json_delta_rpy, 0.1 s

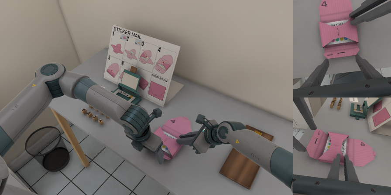R 582 -222 38, 22 67 -71, 95 -31 0, 13. L 479 -125 48, 16 -5 -99, -32 -95 0, 88. Camera 34 -343 845, 65 30 -70, 33 -94 -10

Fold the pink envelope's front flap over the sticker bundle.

{"left": {"position": {"x": 7.2, "y": -2.3, "z": 2.1}, "rotation": {"roll": -0.8, "pitch": -2.6, "yaw": 0.0}}}
